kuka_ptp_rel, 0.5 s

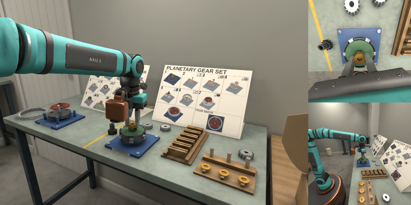R joints 1 1 101 0 78 168, 661 -6 87, 0 0 -100, 19 -98 0, 31. Camera 104 -405 406, 83 45 -32, 47 -88 -1

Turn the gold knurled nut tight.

PTP_REL {A1 -0.04, A2 -0.02, A3 0.04, A4 0.08, A5 0.03, A6 -6.37}
GRIP(45.9)
